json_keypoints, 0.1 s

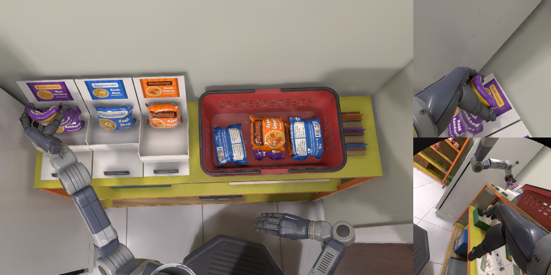R 288 -48 727, -3 50 -87, -6 87 50, 96, tips 15 -12 123, 21 106 124, 4 106 125, -13 107 122, -28 104 102. L 466 688 1040, 95 21 -23, 21 -98 -3, 80, tips 15 9 124, 21 -85 125, 4 -87 125, -12 -86 121, -28 -83 109. Base. Camera 207 163 2061, 26 5 -96, 21 -98 0
{"right": {"points": [291.1, -107.8, 831.5, 291.3, -98.4, 698.6, 283.8, 2.0, 756.2], "thumb": [15.0, -12.1, 123.1], "index": [21.1, 105.7, 124.2], "middle": [4.0, 106.3, 125.3], "ring": [-12.5, 106.7, 121.6], "little": [-28.2, 104.4, 102.2]}, "left": {"points": [351.9, 663.5, 1067.8, 476.2, 639.6, 1038.2, 455.7, 737.0, 1041.4], "thumb": [15.4, 8.6, 124.1], "index": [20.7, -85.4, 125.2], "middle": [4.4, -86.6, 125.4], "ring": [-12.4, -86.0, 121.3], "little": [-28.1, -82.9, 108.8]}, "base": [0.0, 0.0, 0.000]}

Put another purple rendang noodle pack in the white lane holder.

{"right": {"points": [291.0, -108.1, 831.5, 291.1, -98.6, 698.5, 283.7, 1.7, 756.3], "thumb": [14.9, -12.0, 123.1], "index": [21.1, 105.6, 124.3], "ring": [-12.6, 106.7, 121.6]}, "left": {"points": [349.3, 675.0, 1037.1, 473.3, 662.3, 1011.7, 453.0, 744.2, 1012.1], "thumb": [15.4, 4.2, 124.8], "index": [21.3, -83.5, 125.3], "middle": [4.4, -85.7, 125.3], "ring": [-12.3, -84.9, 121.3], "little": [-27.9, -82.0, 109.0]}, "base": [0.0, 0.2, 0.000]}
